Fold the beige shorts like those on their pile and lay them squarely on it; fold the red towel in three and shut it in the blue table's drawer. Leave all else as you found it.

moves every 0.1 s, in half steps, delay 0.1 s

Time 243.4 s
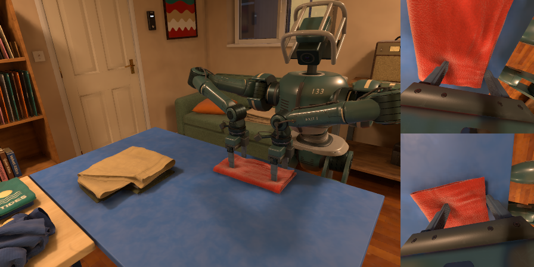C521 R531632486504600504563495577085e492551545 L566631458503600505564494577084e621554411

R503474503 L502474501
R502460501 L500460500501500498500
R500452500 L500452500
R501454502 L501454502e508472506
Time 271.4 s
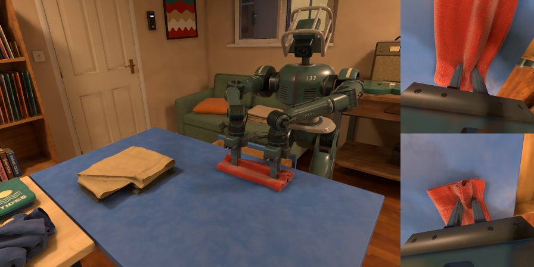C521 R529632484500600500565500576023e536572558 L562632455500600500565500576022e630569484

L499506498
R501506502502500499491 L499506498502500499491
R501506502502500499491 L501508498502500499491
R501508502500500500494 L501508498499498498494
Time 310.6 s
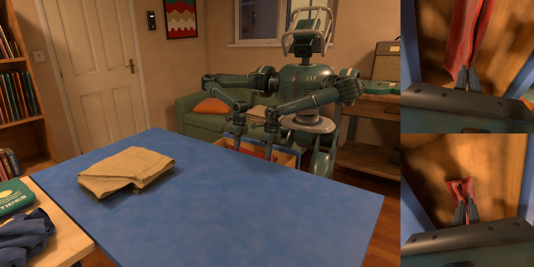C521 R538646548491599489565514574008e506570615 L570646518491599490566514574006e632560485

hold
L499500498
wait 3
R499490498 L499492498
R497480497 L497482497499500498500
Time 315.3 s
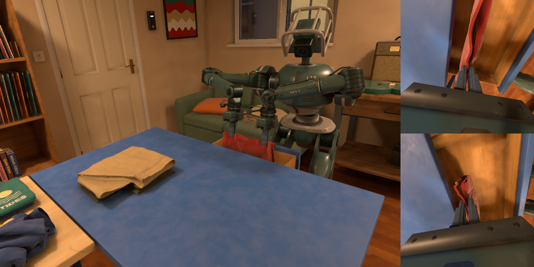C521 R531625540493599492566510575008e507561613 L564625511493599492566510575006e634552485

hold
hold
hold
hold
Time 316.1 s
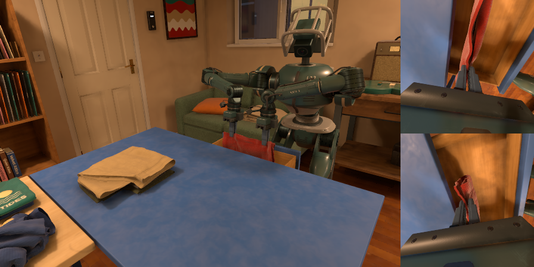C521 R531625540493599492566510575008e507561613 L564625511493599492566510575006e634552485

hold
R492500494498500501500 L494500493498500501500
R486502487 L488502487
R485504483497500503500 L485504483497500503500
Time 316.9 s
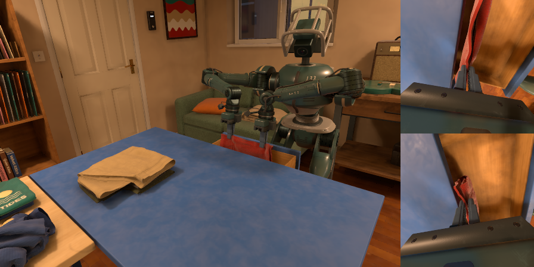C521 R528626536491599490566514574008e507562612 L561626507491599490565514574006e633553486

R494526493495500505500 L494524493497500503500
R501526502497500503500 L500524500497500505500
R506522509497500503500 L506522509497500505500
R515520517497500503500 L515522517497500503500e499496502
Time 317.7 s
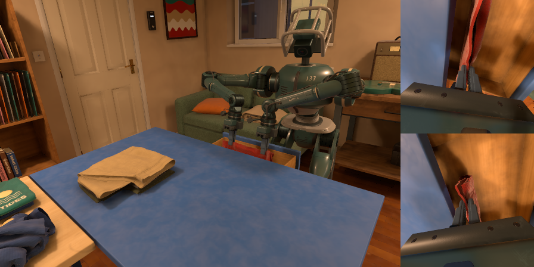C521 R530636539486598485565520573008e507567614 L563636510486598485565520573006e633555485

R518520522e500502508 L520520522
R518520522498500501500 L520520522498500501500
R520520522499500502500 L520520522496500501500
R521522524499500502500 L518522522
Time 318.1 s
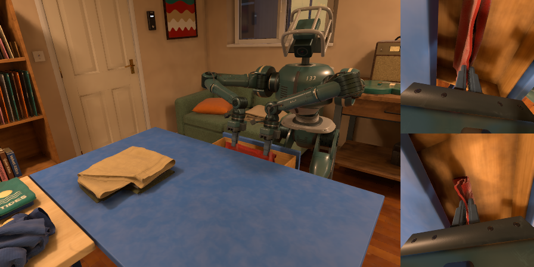C521 R534640544485597483564523573008e506568616 L568640515485597483565522573006e632556485

R518522522 L518522522499500502500
R518522520 L520522522
R518524520 L520522520
R518524520 L517522518
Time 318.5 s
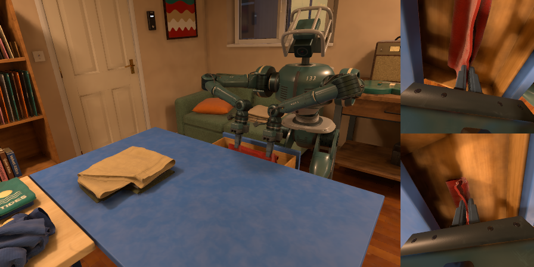C521 R538644548484597482564524573008e506570617 L571645519484597482564524573006e631557486

R518524520 L518524520e491506504
R518522520 L518524520e487508507
R516522521 L515522519501500498500e491510504
R515524519501500498500 L517522516
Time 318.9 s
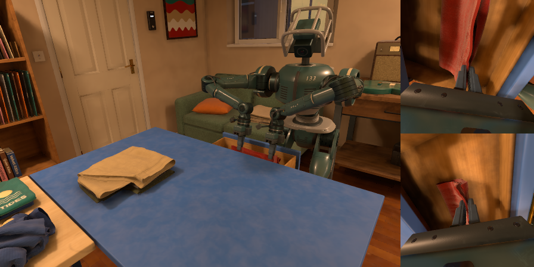C521 R543650553484597482564524573008e506573618 L576650524484597482564524573006e629559487

R515524517503500497500 L517522516501500498500
R514520515503500497500 L515520517503500497500
R512518513503500497500 L512518513503500497500
R509516512505500497500 L509516510505500497500
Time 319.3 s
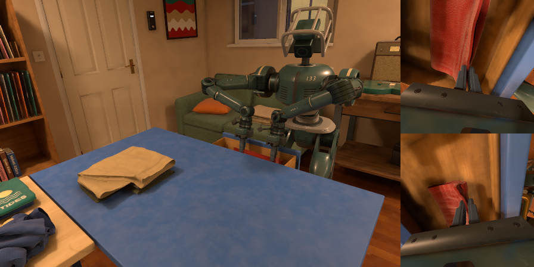C521 R546654556486598484565522573008e506576618 L579655527486598483565522573006e628562487

R506512509507500494500 L506514509507500494500
R505510505509500494500 L506510507507500494500
R505510505507500494500 L505508505507500494500
R505508505507500494500 L503508503507500494500
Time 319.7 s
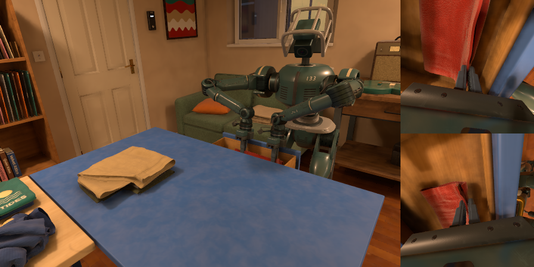C521 R548658559490599489565515574008e506577617 L581658530490599488565516574006e628565487

R503506503505500495500 L501506504505500495500
R500502500503500497500 L502504501503500497500
hold
R500500500 L500500500
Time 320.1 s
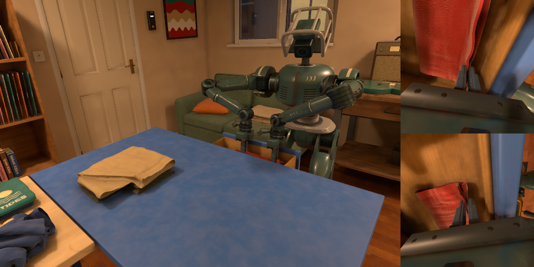C521 R548659559493599492566510575008e506578617 L581659530493599492566511575006e628567486

hold
hold
hold
R503500503505500495507e501494496 L503500503505500495508
R506500507508500492513e502490491 L506500507510500491514
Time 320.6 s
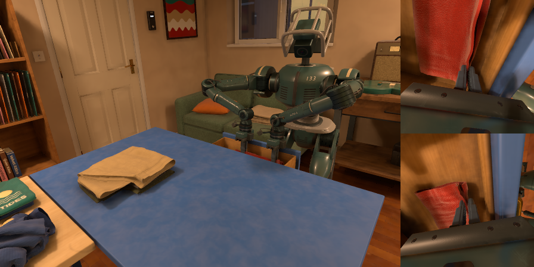C521 R548659559493600493566510575008e506578617 L581659530493599492566510575006e628567486

R506500507510500491500e500494494 L506500507512500491500
R503500505510500491500 L505500505510500491500
R503498503507500494500 L503500503507500494500
R502498501505500497500 L502498501503500497500
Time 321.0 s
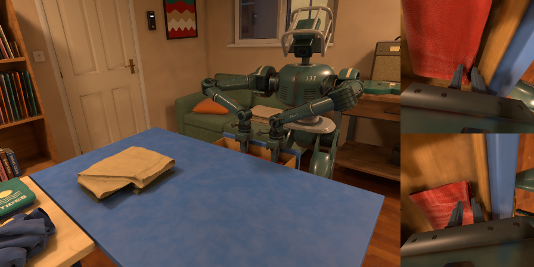C521 R549659561500600500566500575021e506576616 L582659532500600500566500575020e629568485

R502494501 L502494501501500498500
R500488500 L500488500
R500480500 L500480500
R500474500 L500474500
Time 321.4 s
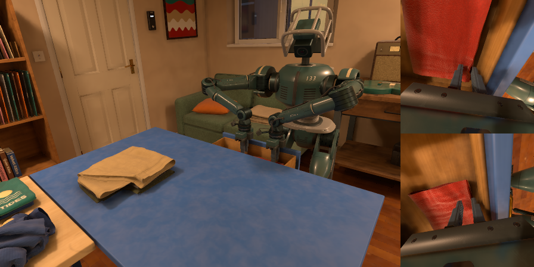C521 R550657561501600502566498575021e506576615 L583658532501600501566498575020e630568485

R498468501498500501500 L499468498498500501500
R497464497496500501500 L497464497499500502500e506470500
R497466495 L495466497499500502500
R497470495 L497472495
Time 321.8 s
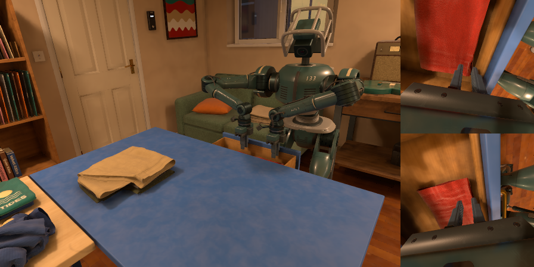C521 R549650560501600500566500575021e506573618 L582650531500600500566500575020e631563485

R497482497 L497484495
hold
hold
hold
R500496500 L501478498500500500507
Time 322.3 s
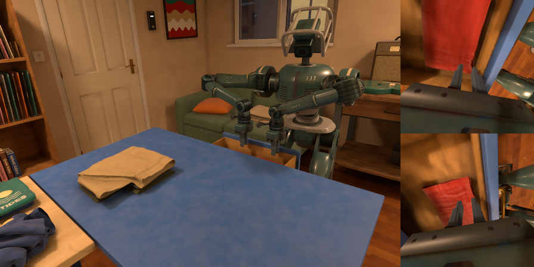C521 R549647560500600500566500575021e506571618 L582647531500600500566500575020e632561485

R502488499500500500496 L502456493500500500513
R502482499 L508444490
R502482499500500500497 L511444487500500500506
R503482497 L520448480500498500500
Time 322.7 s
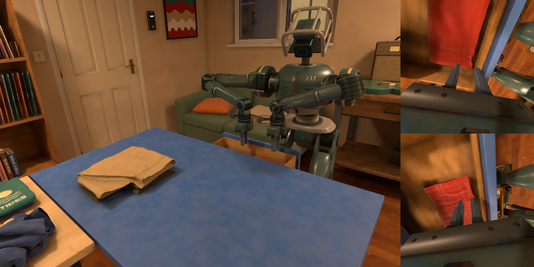C521 R549645560500600500566500575017e506570618 L582640529500600500566500575033e635557483

R507482496 L528452474499494498506
R507482496 L543456466499492498500e559470482
R508482498501500502495 L555458457500492500506e577472480
R510484497 L563462450500494500500e590478479
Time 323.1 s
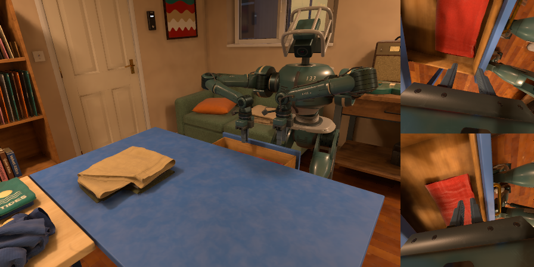C521 R550641559500600500566500575015e506569618 L589629524500600500564500577044e645550480

R511486495 L566464445500494500506
R511488495 L564468446499492498500
R513488495498500501500 L561470449499492498506
R515490494 L557472450500492500500
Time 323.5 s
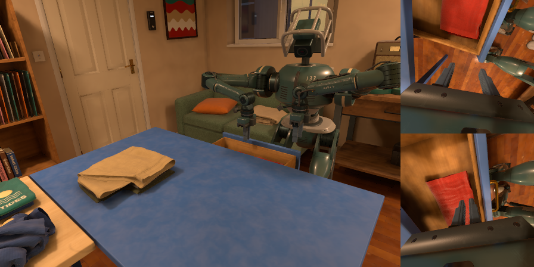C521 R552638558500600500566500575010e506567615 L603621512500600500559500581056e666547476

R515492494498500501497e503488481 L557474450500492500506e587504502
R516492492499500502500 L555476448499492498500e580504506
R518492491499500502495 L551478449499492498506e575508509
R519496493 L547482452499494498500e567514509
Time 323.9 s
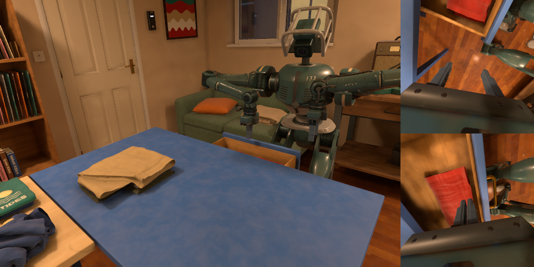C521 R556636557499600498566502575004e507565612 L615615501500600500554500584068e685548476

R517496494 L545486457500494500505e561512513
R515498494498500501500 L539490461500494500500e551516512
R513498495 L535492466e542516510
R509500496 L520496480499498498500
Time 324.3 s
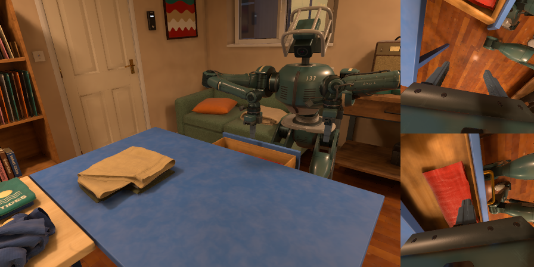C521 R559635555498600498566503575000e508564607 L624612493500600500551500586079e699552479

hold
L500500500
hold
hold
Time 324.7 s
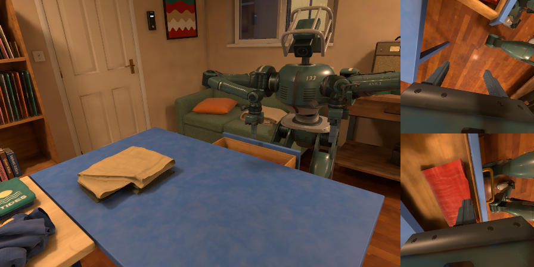C521 R561635555498600497566503575000e508564606 L628611489500600500550500587079e702553480

B491500500
B476500500
B461500500
B452500500
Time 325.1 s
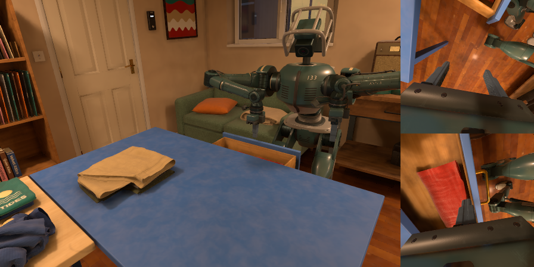C521 R564635560498600498566503575000e511564609 L632611494501600500549499587079e704553483

B450500500
B457500500
B470500500
R498500499 B487500500
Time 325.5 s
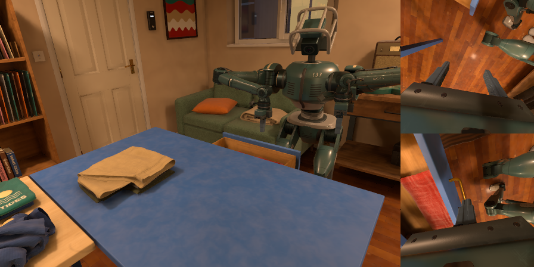C521 R576635574498600497566504575000e523564625 L643611509500600500550500587079e717553499

L497502497
hold
hold
hold
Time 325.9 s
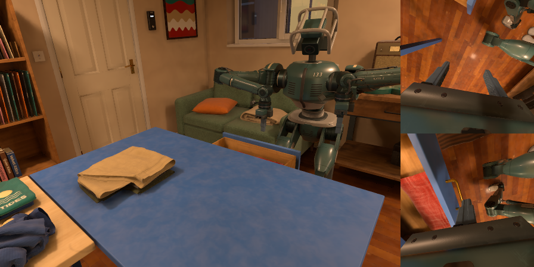C521 R578635577498600497566503575000e525564628 L645611511500600500549500587079e719553502

hold
R504512499
R508526498499500502500
R510536497497500503500
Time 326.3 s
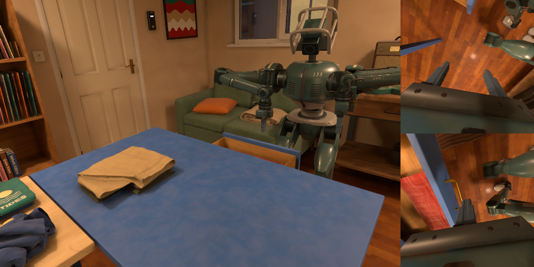C521 R578636577498600497566504575000e525564628 L645611511500600500549500587079e719553501

R510540497495500503500
R508546498497500503500
R505548497497500503500
R501550498495500505500
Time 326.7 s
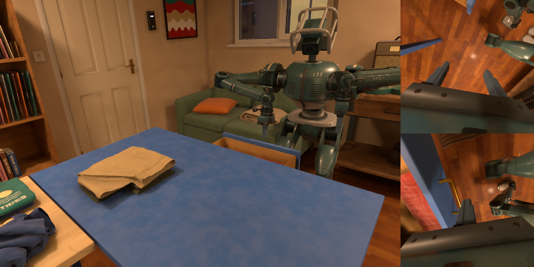C521 R580644576495600495566507575000e526569624 L645611511501600500549500587079e719553501

R499550498493500506500
R498548499495500505500
R495542495495500503500e504518491
R491530488493500504500e504514493
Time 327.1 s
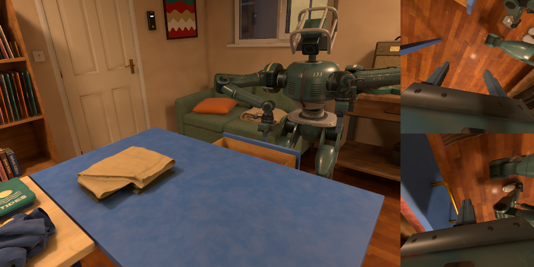C521 R580656576491599491566512574000e526576621 L645611511501600500550500587079e719553501

R486518485493500506500e503510495
R489510490
hold
hold
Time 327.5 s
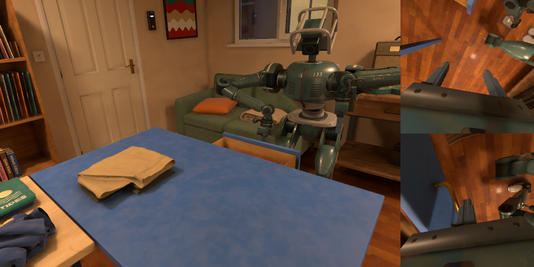C521 R578660573489599487565517574000e527578620 L645611511501600500550500587079e719553501

hold
R497500497498500501500
R494502493499500502500
R491504490499500502500
R491502488499500502500
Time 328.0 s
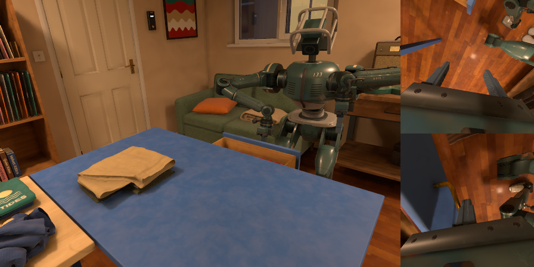C521 R577660572488598487565518574000e527578620 L645611511500600500549500587079e719553501

R488500485497500503500
R483498482495500503500
R474498472493500504500
R471498466493502506500
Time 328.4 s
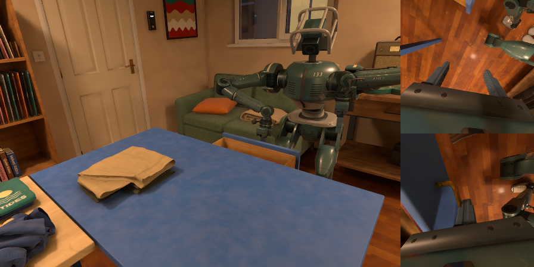C521 R576661571487598485565520574000e527578620 L645611511500600500550500587079e719553502

R468498463493502506500
R465498460492502508500
R460498457490502509500
R459496455490500509500
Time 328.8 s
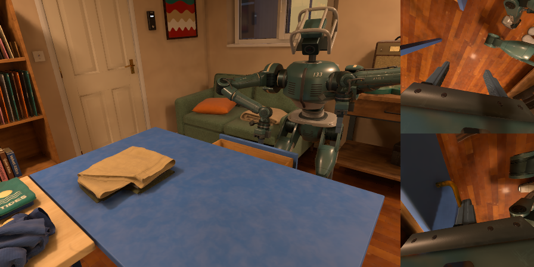C521 R570661564483597481564525573000e527578619 L645611511500600500549500587079e719553501

R459496455490500509500e502492493
R459496455490502509500e500490494
R459496455490502509500
R459496455490502509500
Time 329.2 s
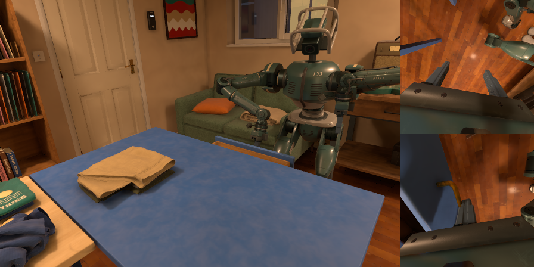C521 R564661557479595476562532571000e527577618 L645611511501600500550500587079e719552501

R459494455490502509500
R459494455490500509500
R459494455490500509500
R459494455490502509500
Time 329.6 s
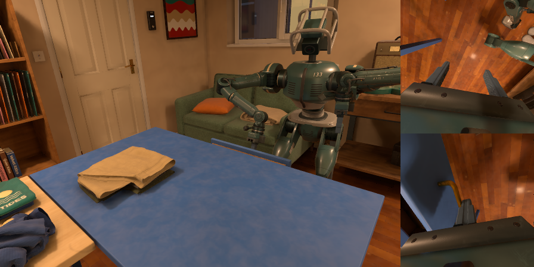C521 R557661549475592471561538570000e527577617 L645611511500600500549500587079e719553501

R459494455490502509500
R459494455490500509500
R459492455490500509500e503494489
R459492455490502509500
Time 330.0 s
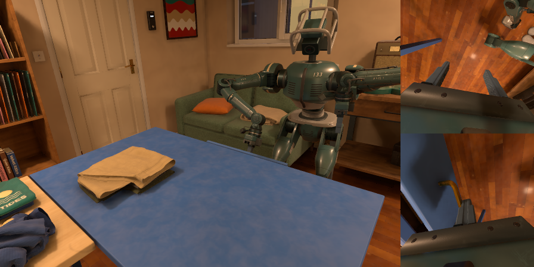C521 R551661543471590468559544568000e528578616 L645611511500600500549500587079e719553501

R459492455490502509500
R462492458489500507500
R465492462491500506500
R468492463493502506500
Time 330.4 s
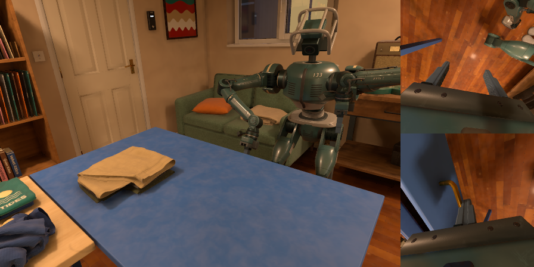C521 R545661536467587463557549566000e529578613 L645611511500600500549500587079e719553502

R468492465
R471490468
R474490472
R477490475
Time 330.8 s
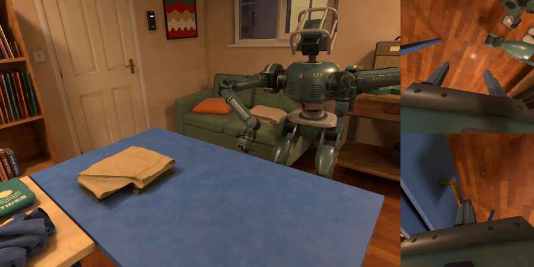C521 R540661530466586462557551565000e530579611 L645611511500600500549500587079e719553502

R480490478
R483490482
R486490485
hold
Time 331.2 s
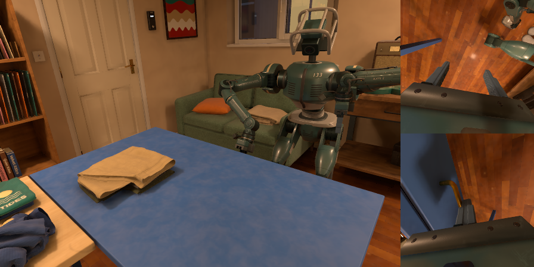C521 R538662528466586462557551565000e530579610 L645611511500600500550500587079e719553502

hold
R488490487495500503500
R485490481493500506500
R482490480491502506500
R482490480
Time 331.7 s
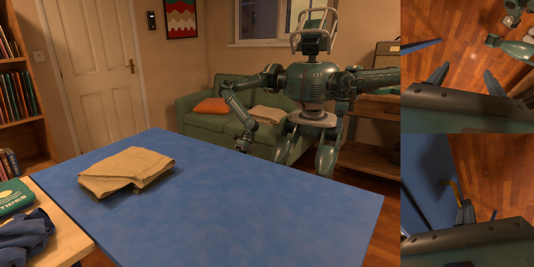C521 R537662527465585461556553564000e530580610 L645611511500600500550500587079e719553502

R480490480493500506500
R480490478493500506500
R482490480
R485490483495502503500
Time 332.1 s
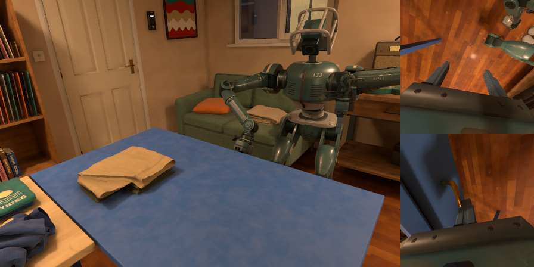C521 R535662524463583458555556563000e531580609 L645611511500600500549500587079e719553502

R488490487
R489490488495500503500e502492493
Re502490493
hold
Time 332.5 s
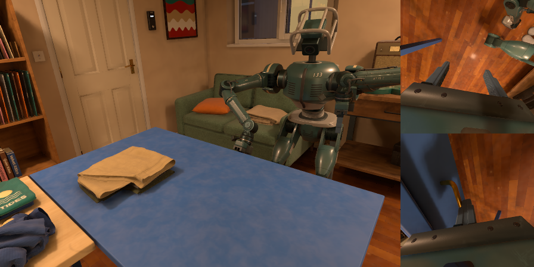C521 R534662524463582458554557562000e531580608 L645611511500600500550500587079e719553502

hold
R488488487
R485488483
R482488480495502503500
R480488478493502506500
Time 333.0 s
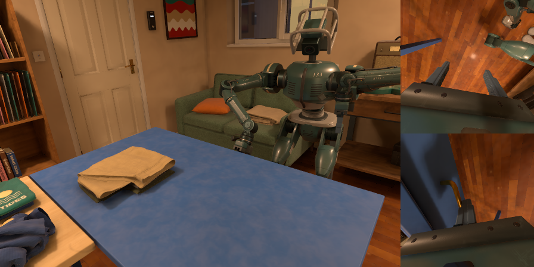C521 R534662524463583458554556562000e531580608 L645611511500600500550500587079e719553501

R477488477
R477488475493500506500
hold
hold
